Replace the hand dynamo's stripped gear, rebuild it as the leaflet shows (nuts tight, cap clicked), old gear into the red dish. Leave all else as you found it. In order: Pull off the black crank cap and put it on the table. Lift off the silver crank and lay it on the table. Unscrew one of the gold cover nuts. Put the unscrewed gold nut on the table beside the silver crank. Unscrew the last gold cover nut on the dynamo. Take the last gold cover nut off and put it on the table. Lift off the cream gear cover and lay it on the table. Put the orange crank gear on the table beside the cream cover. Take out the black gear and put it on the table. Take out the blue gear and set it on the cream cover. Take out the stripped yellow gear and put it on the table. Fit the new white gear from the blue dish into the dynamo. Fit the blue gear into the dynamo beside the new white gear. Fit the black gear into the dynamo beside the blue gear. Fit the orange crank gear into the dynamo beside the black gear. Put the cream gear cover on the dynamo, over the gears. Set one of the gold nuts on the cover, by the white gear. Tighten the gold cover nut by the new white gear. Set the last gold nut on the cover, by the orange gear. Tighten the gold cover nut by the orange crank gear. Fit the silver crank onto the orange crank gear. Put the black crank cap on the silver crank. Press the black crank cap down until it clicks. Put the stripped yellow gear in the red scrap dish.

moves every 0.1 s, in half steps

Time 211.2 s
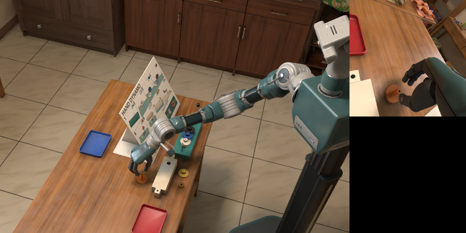C544 R488855526500600500411500454024t515527624i523566625m506567625r490540566l479539560e579806581

R506528500
R508540500
R506536500501500501500
R503524500
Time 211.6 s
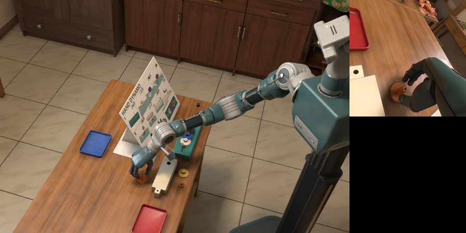C544 R488862525500600500411500454025t515527624i523566625m506567625r490540566l479539560e580807579

R503510500
hold
hold
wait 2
Rt500503500i500498500m500497500
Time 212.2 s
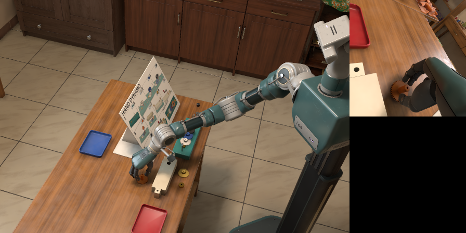C544 R488863526500600500411500454025t515527624i523566625m506567625r490540566l479539560e581807579

Rt500506500i500496500m500495500
Rm500495500
Rt500505500i500496500m500495500
Rt500504500i500496500m500495500
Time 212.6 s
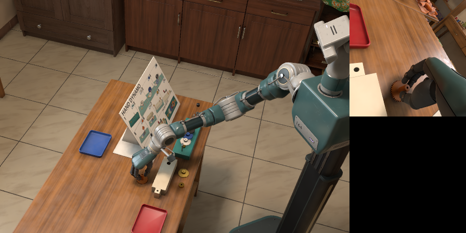C544 R488863526500600500411500454014t515533624i523562625m506561625r490540566l479539560e581807579

Rt500504500i500496500m500495500
Rt500504500i500496500m500495500
Rt500499500i500496500m500499500
Ri500497500
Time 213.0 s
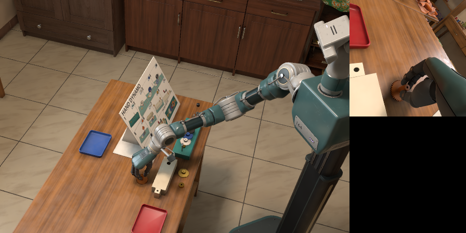C544 R488863526500600500411500454008t515535625i524558625m506557626r490540566l479539560e581807579

Rt500506498i500499499m500497498
Rt501511497i500499499m500495498r500500497l500500497
Rt501508498i500501500m500497499
Ri499498500r500500497
